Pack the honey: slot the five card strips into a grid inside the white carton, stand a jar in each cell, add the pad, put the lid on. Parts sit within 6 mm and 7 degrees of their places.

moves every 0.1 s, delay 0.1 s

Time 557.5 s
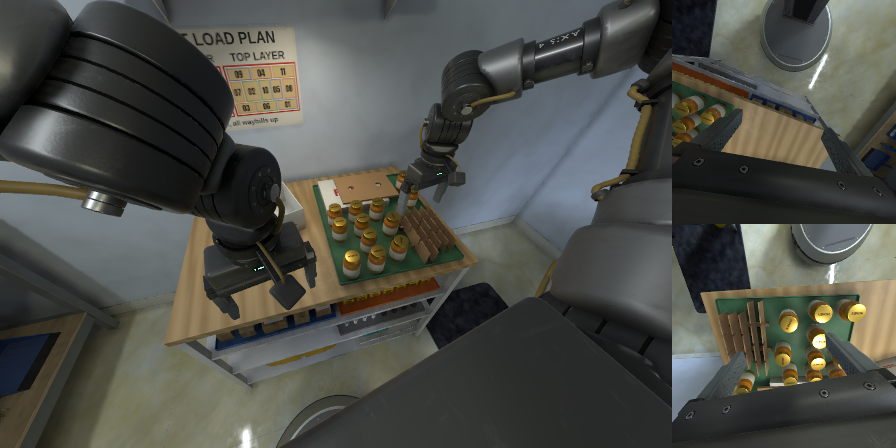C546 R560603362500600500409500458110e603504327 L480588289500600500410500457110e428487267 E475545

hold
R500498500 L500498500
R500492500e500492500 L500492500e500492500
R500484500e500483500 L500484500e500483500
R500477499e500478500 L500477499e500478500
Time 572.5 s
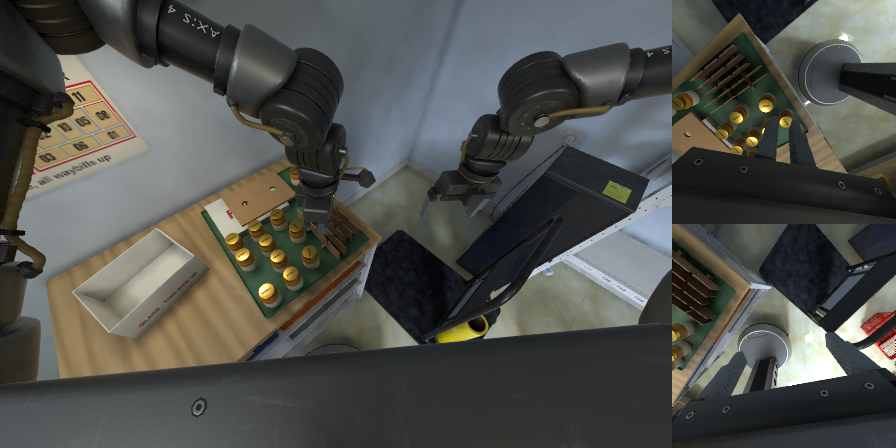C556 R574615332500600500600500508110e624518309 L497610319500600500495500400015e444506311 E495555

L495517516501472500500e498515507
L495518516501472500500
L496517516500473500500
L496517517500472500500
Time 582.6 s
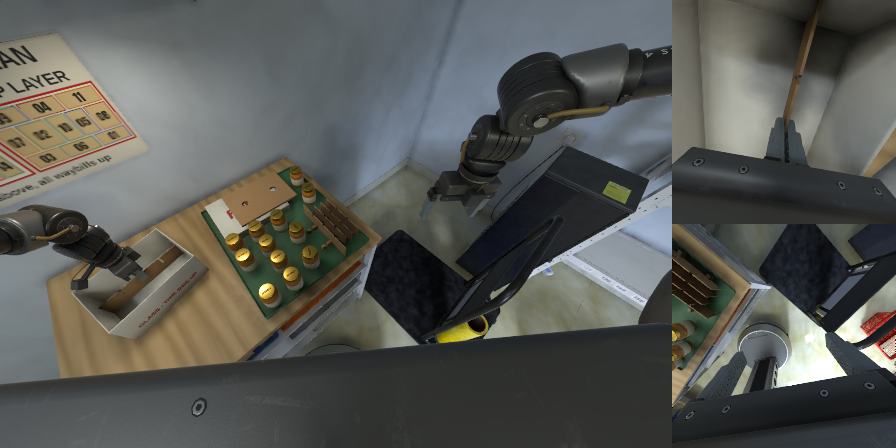C556 R574615332500600500600500508110e624518309 L350676316500600499416500554009e354567269 E495555

hold
hold
hold
hold
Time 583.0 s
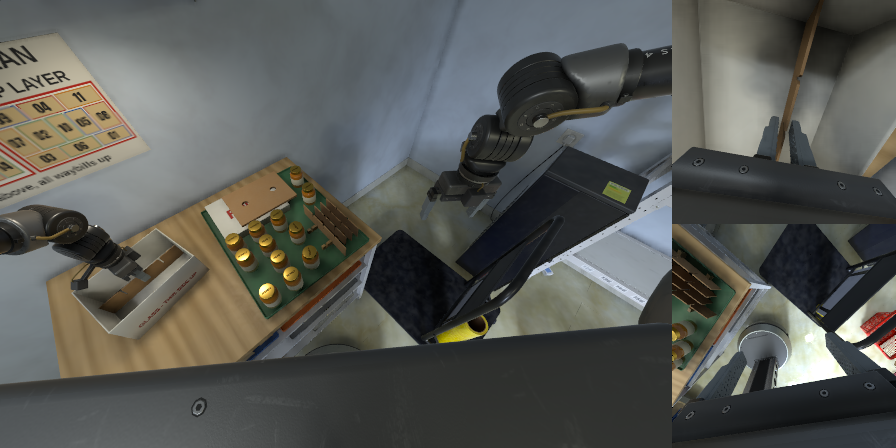C556 R574615332500600500600500508110e624518309 L350676316500600499416500554016e355567269 E495555

hold
hold
hold
L500492500
L501482500
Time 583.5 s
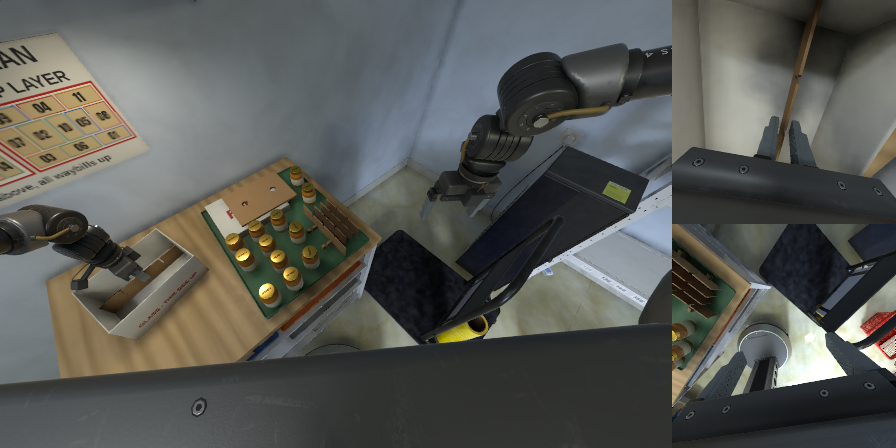C556 R574615332500600500600500508110e624518309 L350676315500600499416500554016e355567269 E495555

L501469500
L502459500500501500500
L510457502500504500500
L520462506500507500500
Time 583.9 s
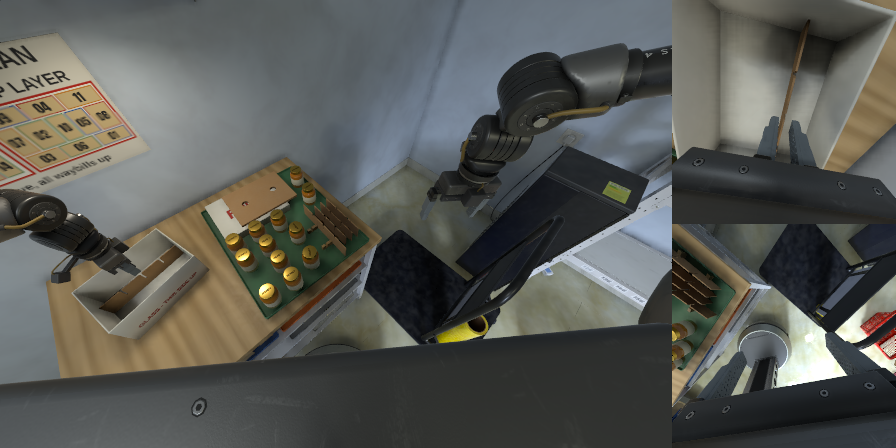C556 R574615332500600500600500508110e624518309 L352659316500600500417499556016e351558264 E495555

L534475511499512500500e504486508
L544487515499517500500e508491521
L550495517499519500500e513494526
L551498517500519500500
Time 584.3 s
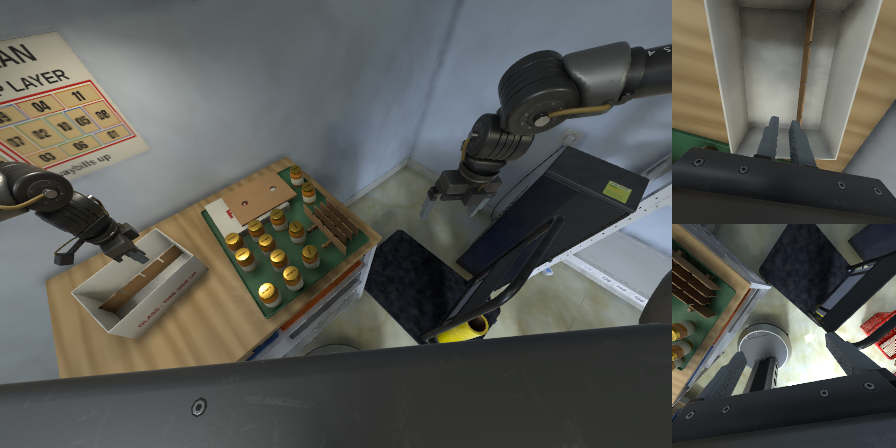C556 R574615332500600500600500508110e624518309 L369651322499600500431500573016e354554270 E495555

L552500517500520499500
L552501516500520499500
L553500517500520500500
L552499517500519500500
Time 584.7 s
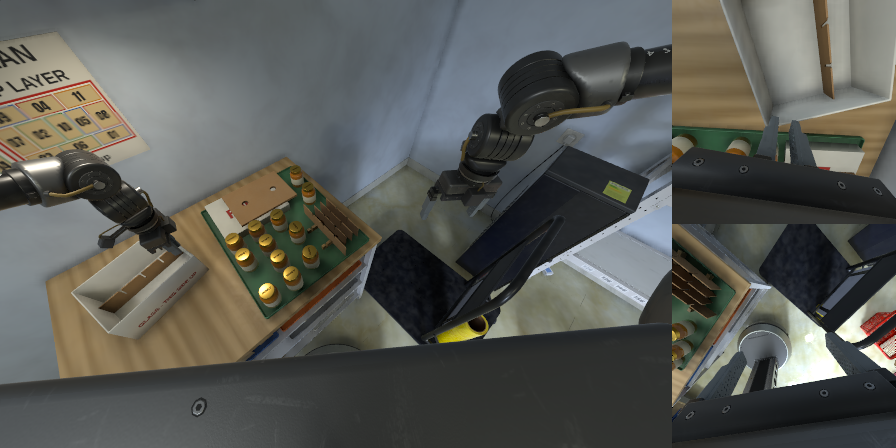C556 R574615332500600500600500508110e624518309 L391651329499600500456500590016e362554284 E495555

L551500517500519500500e528499535
L552500517500520499500e531497536
L552499517500520499500
L552499517500519500500
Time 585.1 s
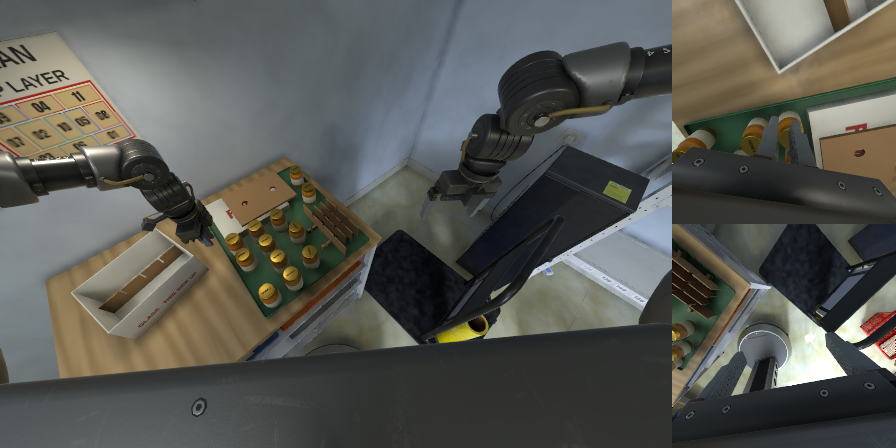C556 R574615332500600500600500508110e623518309 L410652335500600500480500598016e372554295 E495555

L552500517500519500500
L552500517500520500500
L551500516500520500500
L552500516500520500500
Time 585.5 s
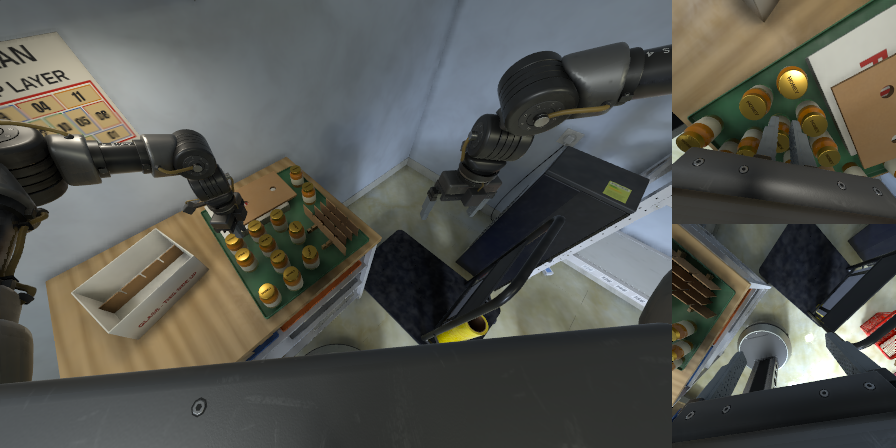C556 R574615332500600500600500508110e623518309 L433652343499600500509500600016e388555308 E495555

L552500517500519499500e547498523
L552499517501519499500
L552499517501520500500
L552499517500520500500
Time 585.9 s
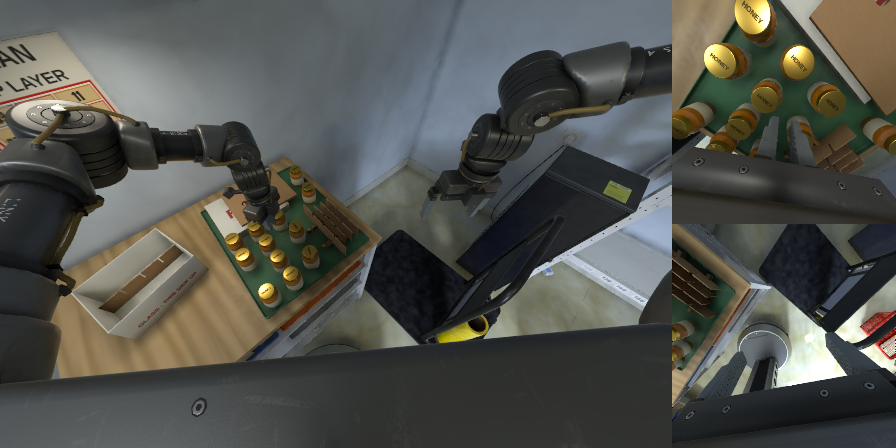C556 R574615332500600500600500508110e623518309 L455651350500600500537500593016e408554318 E495555

L552500517500519500500
L551500517501519500500
L550501516501519500500
L547504515500518500500
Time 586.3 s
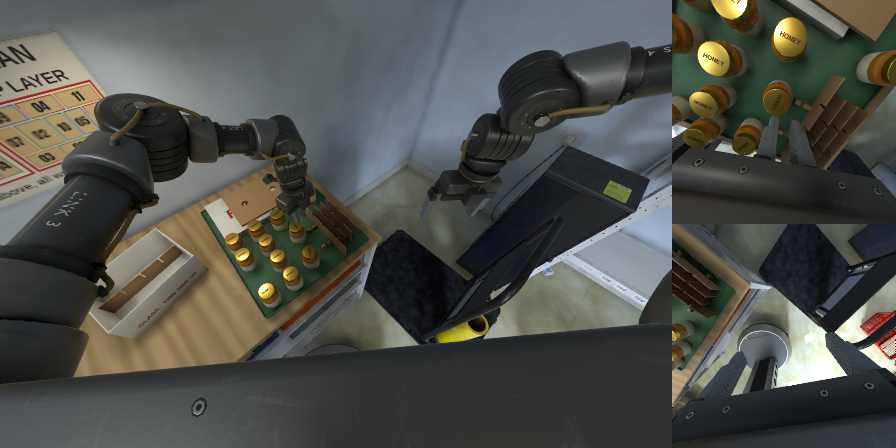C556 R574615332500600500600500508110e623518309 L480651358500600500565500576016e438555323 E495555

L539513512500515499500
L527521509501510499500
L514523505501505500500
L505520502501502500500
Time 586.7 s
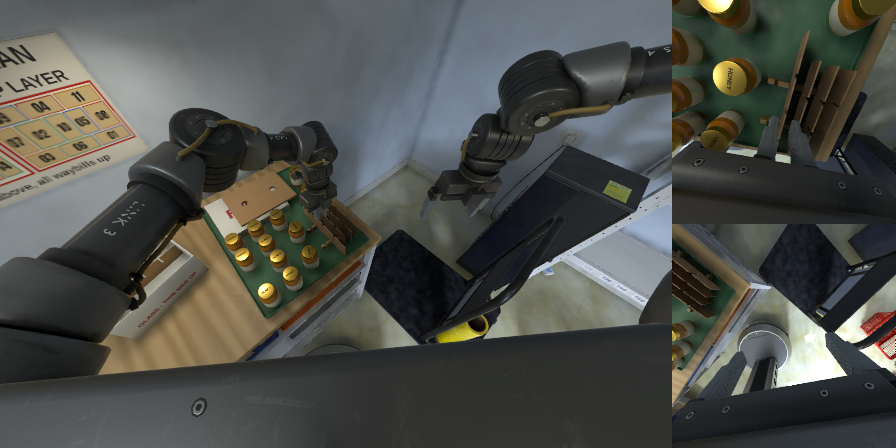C556 R574615332500600500600500508110e623518309 L492658362500600500576500564016e452560322 E495555

L500511501
hold
hold
hold
L500507500
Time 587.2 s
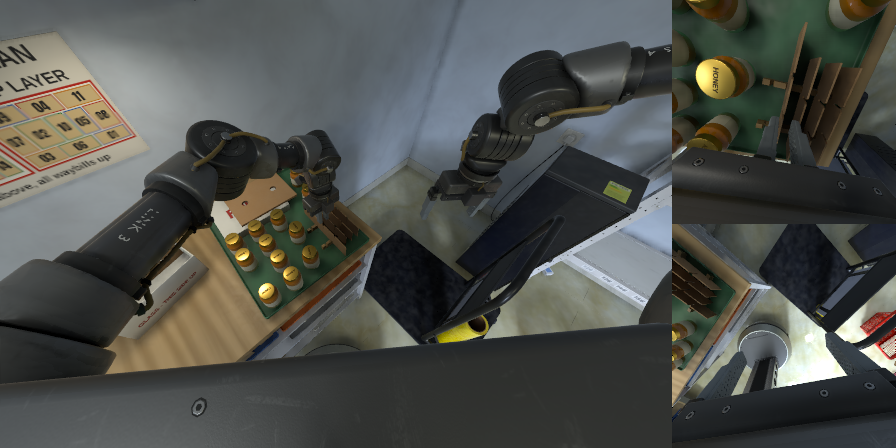C556 R574615332500600500600500508110e623518309 L493662363500600500577500564016e456564321 E495555

L500514499
L500521499
L499524500
L500523499
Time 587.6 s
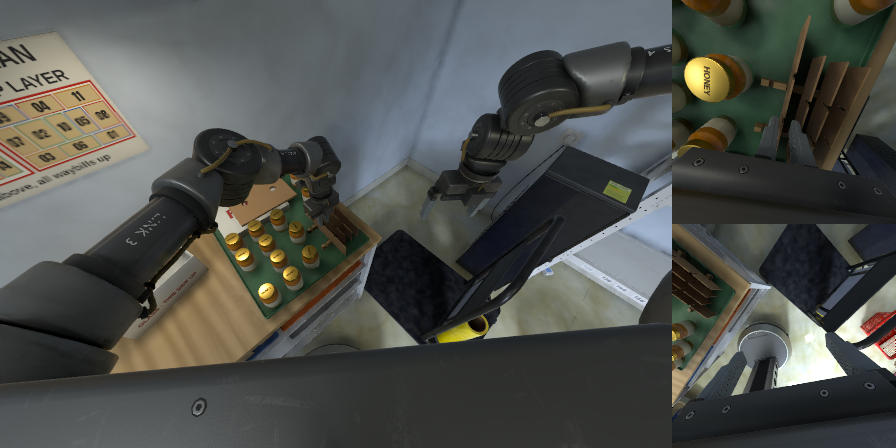C556 R574615332500600500600500508110e624518309 L493667363500600500577500564016e458568320 E495555

L500516499
L500508500
hold
hold
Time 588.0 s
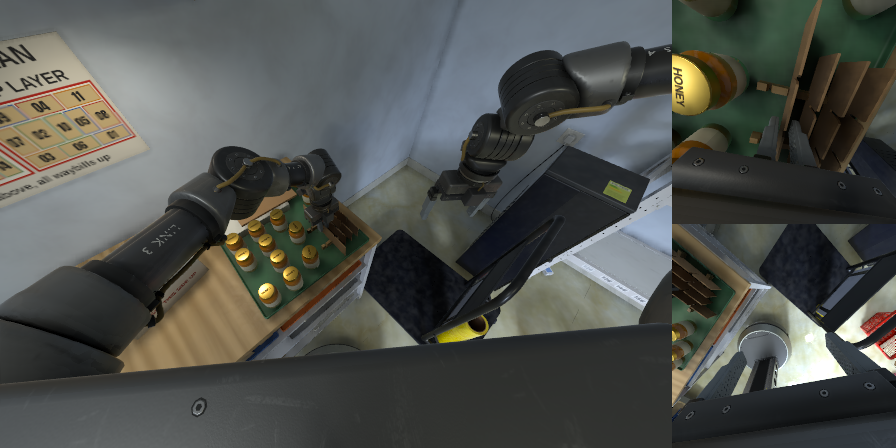C556 R574615332500600500600500508110e623518309 L493674362500600500577500564016e461574318 E495555

L500499500500500500484
hold
hold
hold
hold
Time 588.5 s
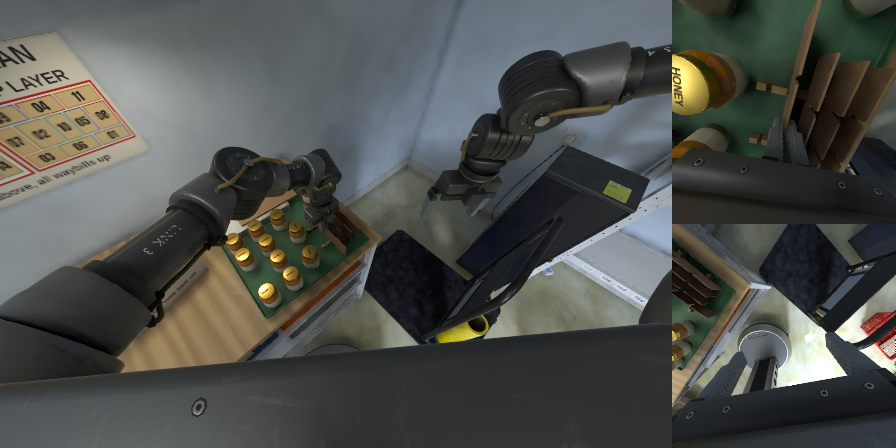C556 R574615332500600500600500508110e623518309 L493674362500600500577500564003e461574318 E495555

hold
L500492499
L500482499
L499468500
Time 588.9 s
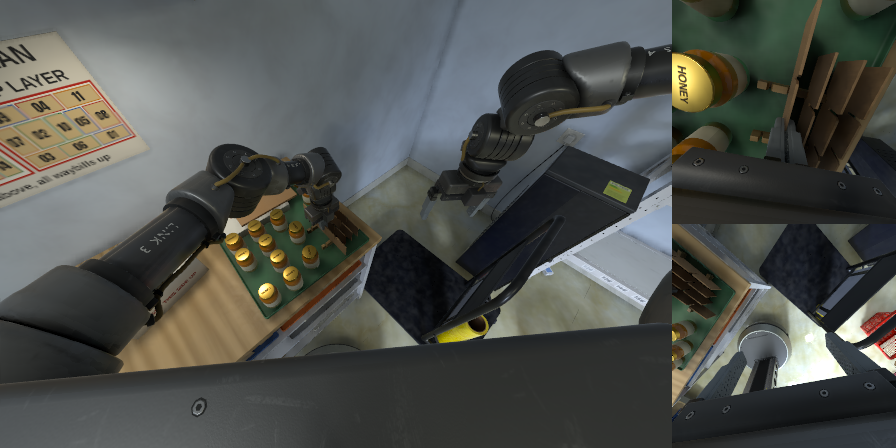C556 R574615332500600500600500508110e623518309 L493671362500600500577500564002e459571319 E495555

L499458500500499500500
L497452498
L492453496499497500500
L480462492499493500500
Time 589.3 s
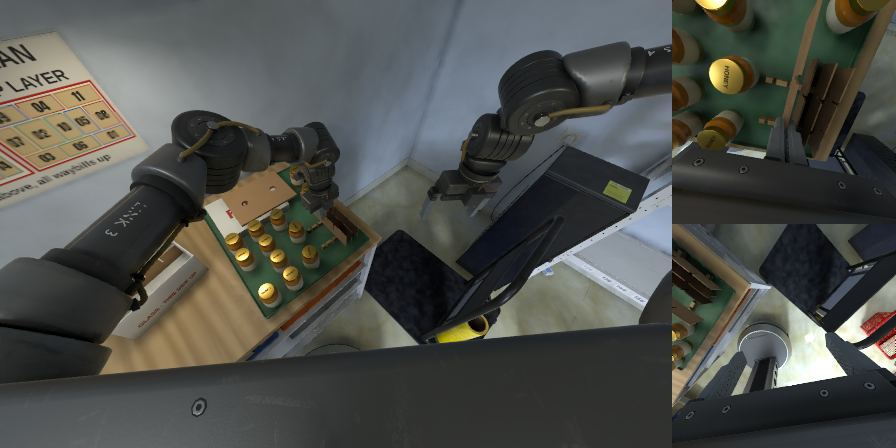C556 R574615332500600500600500508110e623518309 L492654362500600501576499565002e453561322 E495555

L468475486499488500500
L457488482499485500500
R498500500500500499460e500500501 L451496480499482500500e443495497
R493503503500498499460e492501507 L448501478499481500500e443497493
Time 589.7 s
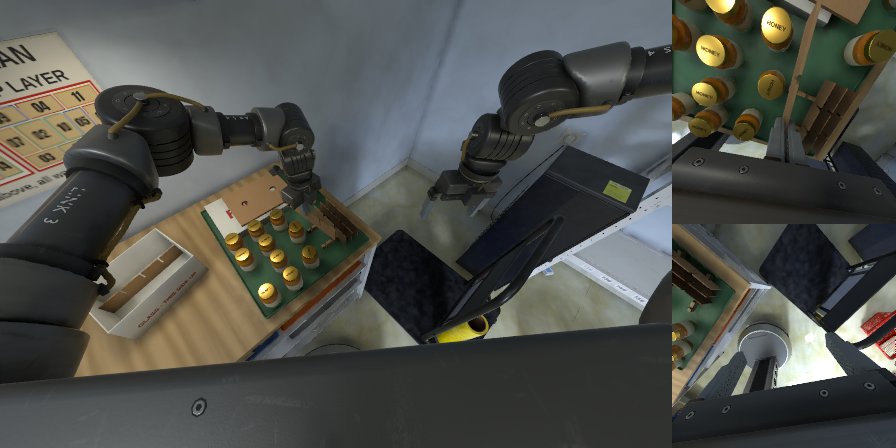C556 R574615332500600500600500508108e623518309 L475644355500600500560500580002e428552323 E495555

R485507507500496500460e484503513 L449501478500482500500e445499490
R474513512500494500460e475504520 L449502478500481500500e445501486
R465517516500492500460 L450502479499481500500
R458520519500491500460 L448502478499481500500
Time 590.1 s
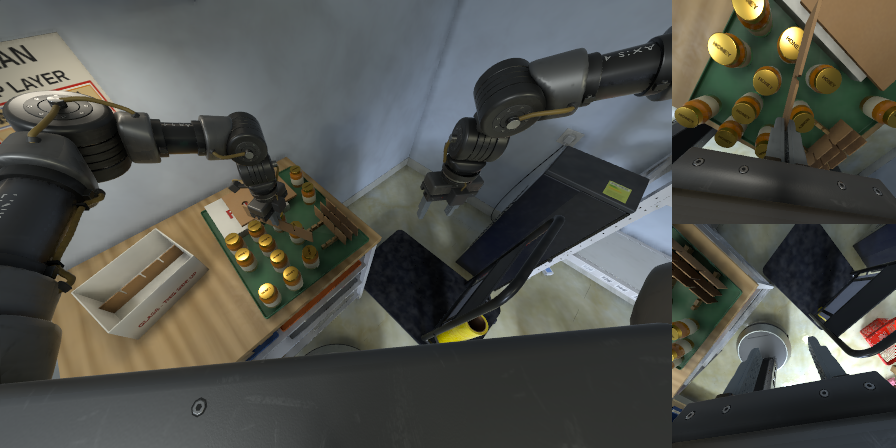C556 R566619336500600500599500515057e617519314 L456645347500600501538499592002e410552319 E495555

R454522520500490500466 L448501478499481500500
R453522521500489500500 L449501478499481500500
R454521521500489500500 L450501478500482500500
R454522521501489500500e451515517 L449501478500482500500e457498470
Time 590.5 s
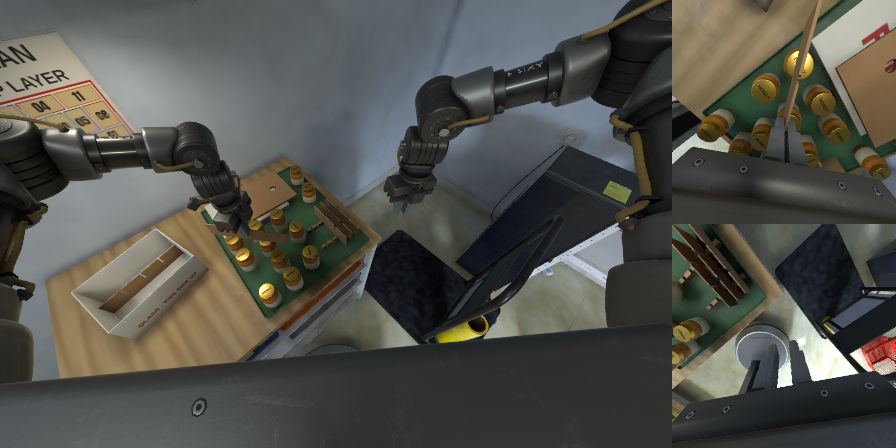C556 R544630346501600499595500532016e592528328 L431646336500600500508500600002e384553306 E495555

R454523521501489501500e450517514 L449500478500481500500
R454522521501489501500 L450500479500481500500
R454522521500489500500 L449501478499481500500
R454522521501490500500 L449501478499482500500
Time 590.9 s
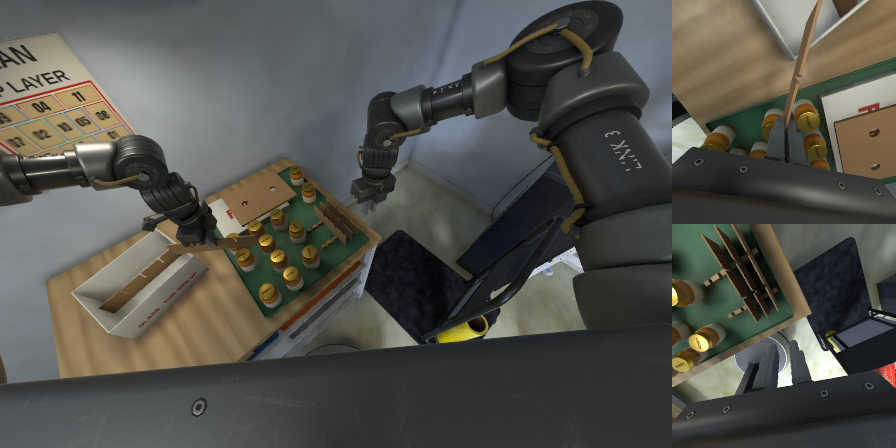C556 R526638354500600499589500545016e576534332 L412646328500600501483499599002e371552295 E495555

R454523521501490500500 L450501478500482500500
R455524521501489500500 L450501478500481500500
R458526520501490500500e448535493 L449501478500481500500
R467529516501492501500e461540492 L449501478500481501500
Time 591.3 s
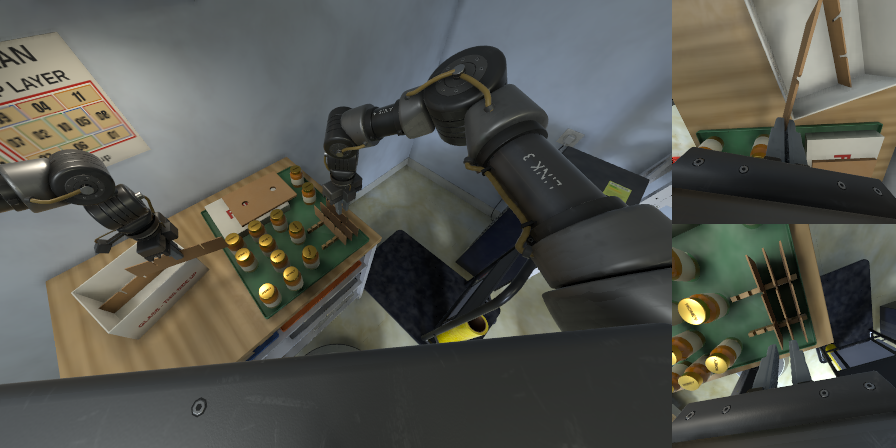C556 R505650364501600499580500560016e547548332 L388646317501600500454500589002e355554272 E495555

R478532511501495501500e471542492 L451500479500482501500
R490528507501497500500e479535493 L457500482500484500500
R498521503e489524495 L463500484500486500500
R501511502 L472500488499489501500
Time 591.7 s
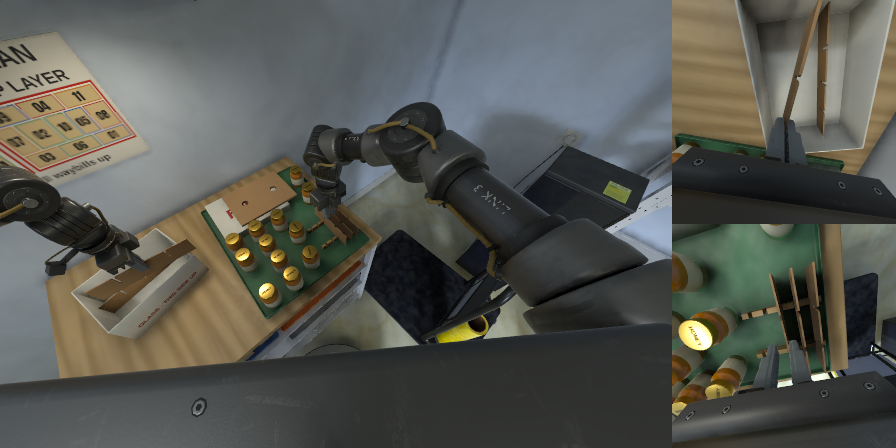C556 R498661366501600499577500564016e538561329 L371647310501600500435500576002e350554260 E495555

L481500491499492501500
L491500496
hold
hold
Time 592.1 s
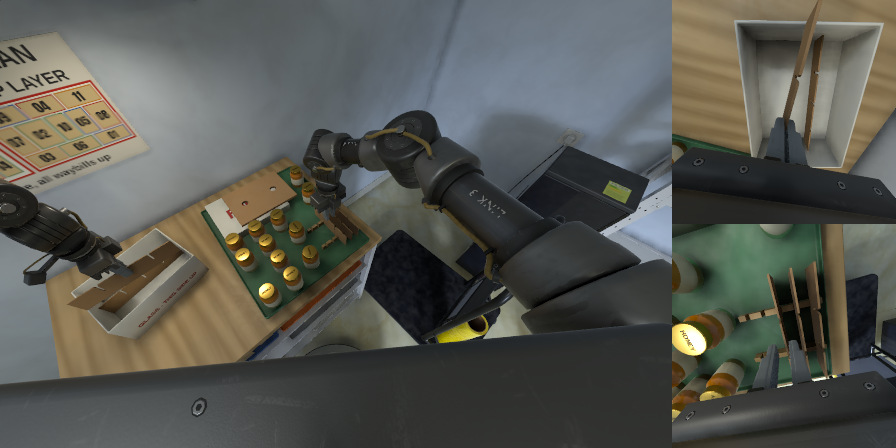C556 R498662367500600500577500564016e537564328 L363647307500600500428500570002e348554254 E495555

L501499500
hold
hold
hold
L501506500
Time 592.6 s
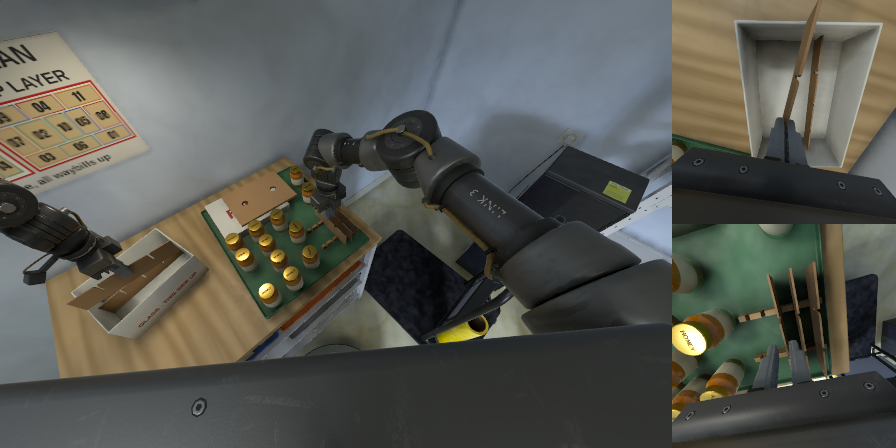C556 R498662367500600500577500564016e537564328 L363647307500600500428500570002e348554254 E495555

L501513500
L501518501501499500500
L500520501501497500500
L500521500500494500500
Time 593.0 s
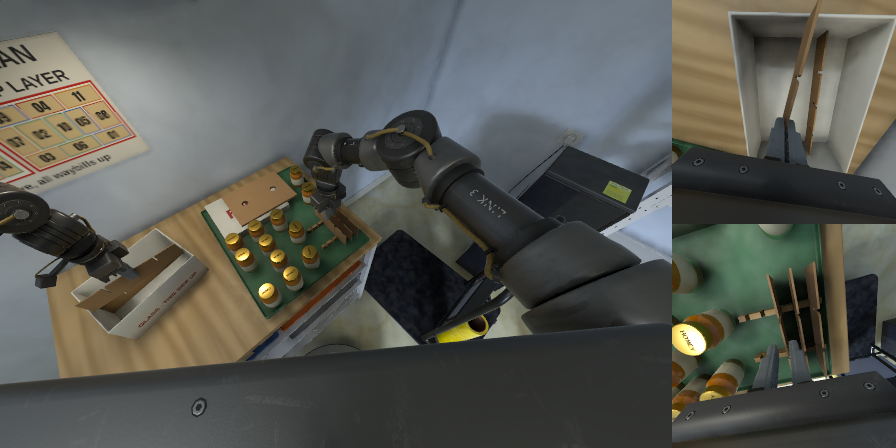C556 R498662367500600500577500564016e537564328 L364653307500600500428500569002e348556255 E495555

R500501500 L500523499500491500500e502506506
R500506500 L500523500500490500500e503506508
R500513500 L500523501500490500500
R500520500e492520493 L501524500500492500500
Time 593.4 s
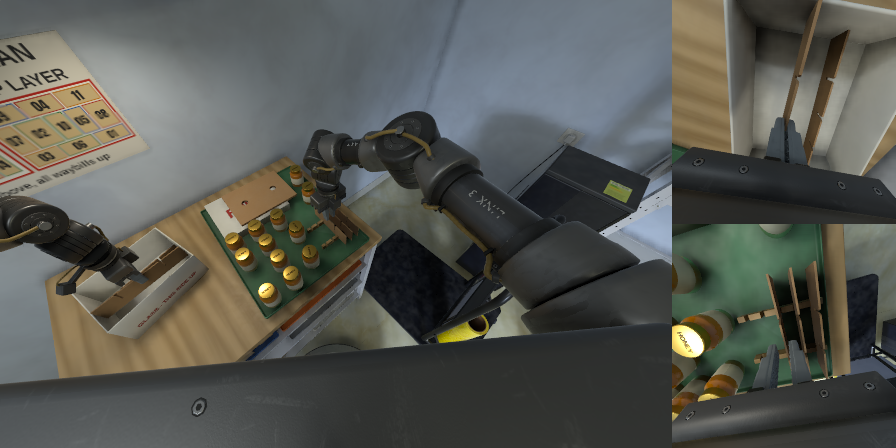C556 R498664367500600500577500564016e537564328 L363662307500600500419500559002e349558258 E495555

R500525499e491525492 L501524499501495500500
R500521500e492520492 L500520499501497500500
R500516500500500500484 L500516499
R500507501 L500511501
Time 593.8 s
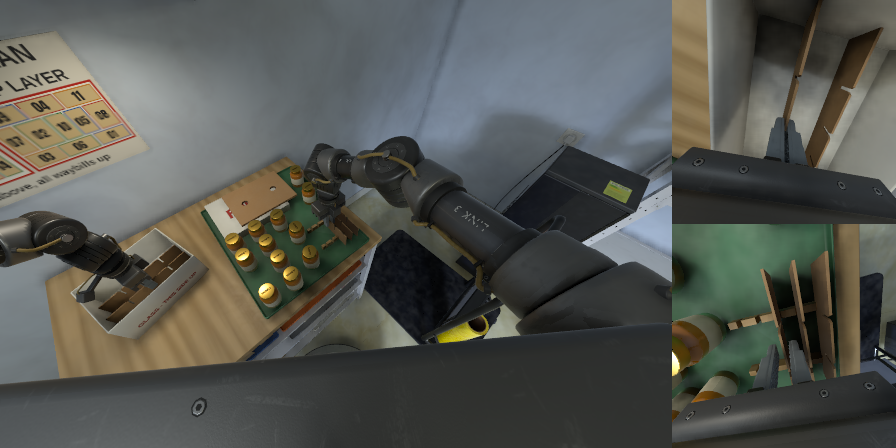C556 R498673367500600500577500564016e533573325 L364672307500600500415500553002e351563261 E495555

R501503500 L501509500
hold
hold
hold
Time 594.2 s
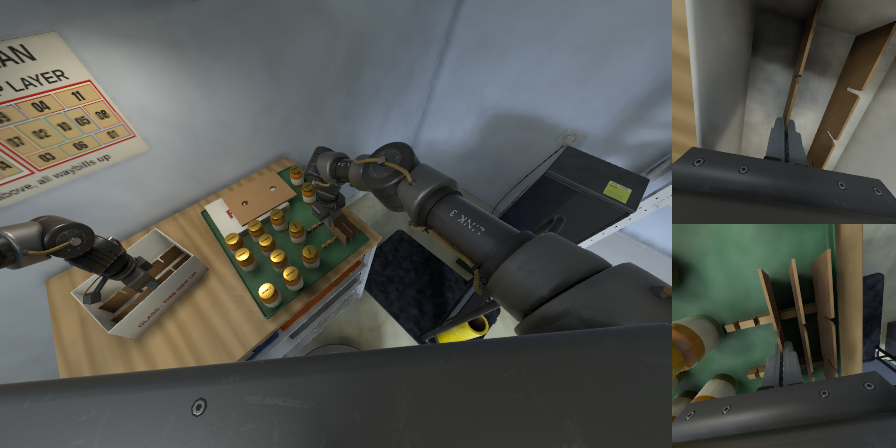C556 R498674367500600500577500564002e532575324 L364675307500600500415500553002e352565262 E495555

hold
hold
L500500500500500500514
hold
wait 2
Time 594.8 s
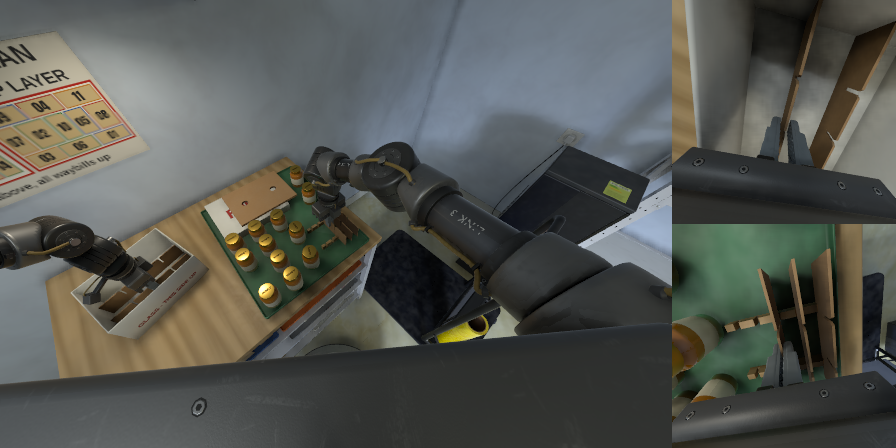C556 R498674367500600500577500564002e532575324 L364675307500600500415500553016e352565262 E495555

hold
hold
hold
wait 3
R500493500 L500492500
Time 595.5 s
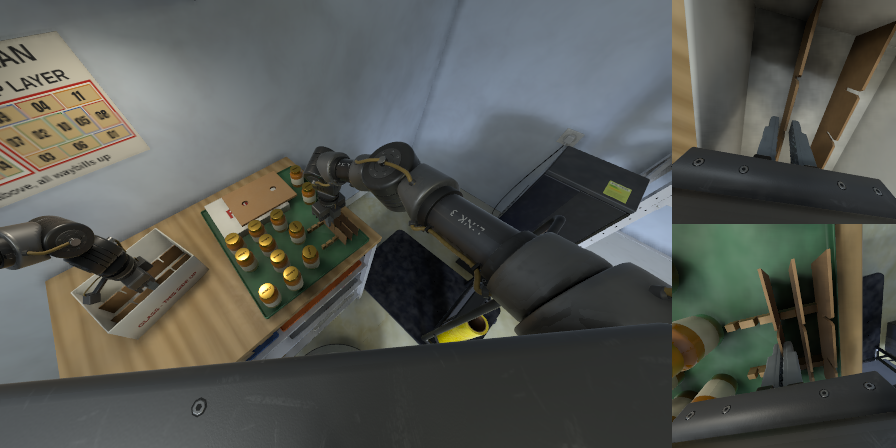C556 R498674367500600500577500564002e532575324 L364675307500600500415500553016e352565262 E495555

R500483500 L500482500
R500470500 L500468500
R500460499 L502458500500501500500
R500451498499500502500 L506451502503503500500
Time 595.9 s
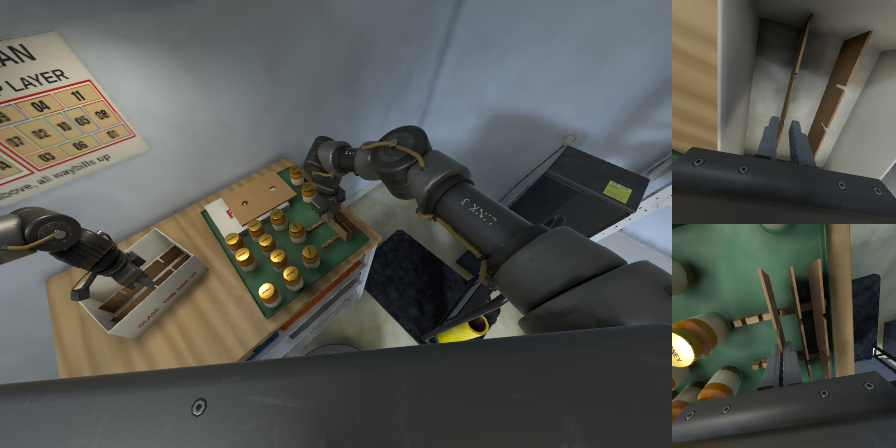C556 R498663367500600500577500564002e537566328 L364663307500600501415500553016e349560258 E495555

R498449497497501504500 L511452505506506500509
R493453495494502509500 L519461510511510499500
R488461492490502515500 L526473514515514498500
R484474490488503519500 L530484516518517498500
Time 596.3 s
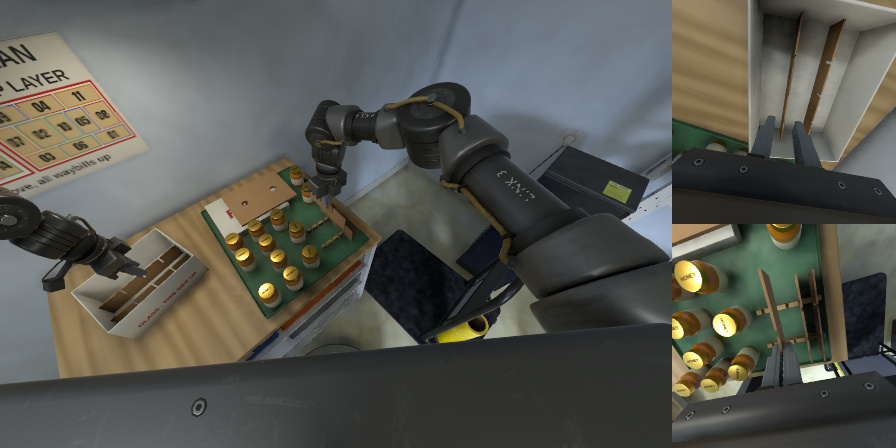C556 R495643365487599493577514562002e548553332 L371646311502599516424491564025e347555249 E495555

R482484489487504521500 L532489517520517498500
R481489488486504523500 L534491518521518498500
R481490489486504523500 L534491517520518498500
R482490489486504523500 L533491516520518498500
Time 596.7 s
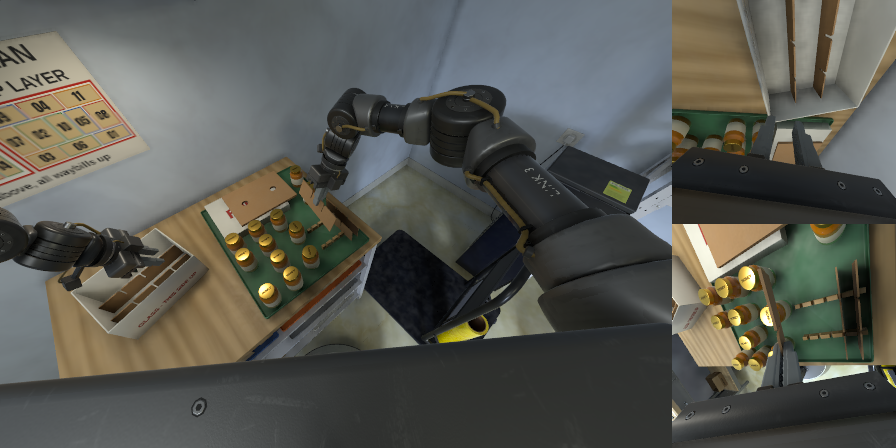C556 R487637360457587476570549551002e560558334 L385642319512590542442472577025e345556241 E495555

R482490489486504523500 L533491516520518498500
R483489489486504523500 L534491515521518498500
R483489490486504523500 L535490515521518498500e499503497
R484488491487504523500 L534490515521518498500
